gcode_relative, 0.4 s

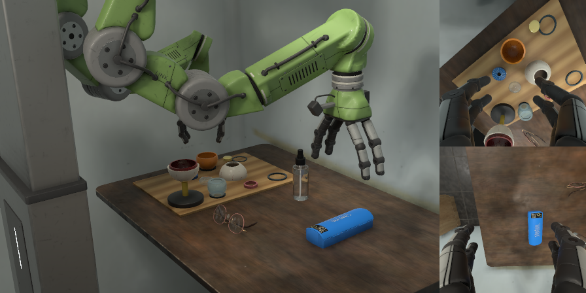R 419 -298 229, 0 0 -100, 0 100 0, 126, tips 18 -74 147, 18 74 147, -18 74 147, -18 -74 147. L 424 295 128, 0 -1 -100, 80 -60 1, 75, tips 19 45 147, 18 -46 147, -18 -46 147, -18 46 147. Base. Camera -396 -1189 679, 48 82 -33, 85 -52 -5

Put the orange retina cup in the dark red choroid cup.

T1 G91 G1 X0.5 Y0.3 Z-0.1
T2 G91 G1 X28.1 Y39.0 Z-38.6 A0.3 B0.1 C5.0 S75.0
